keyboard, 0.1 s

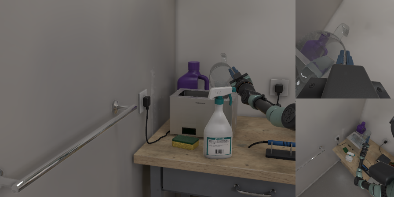R 371 271 1592, -10 -29 95, 87 -49 -6, 6. Camera 549, 0 24 97, 100 2 0

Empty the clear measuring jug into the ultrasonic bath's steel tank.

> r1 s3 i2 l1 x6
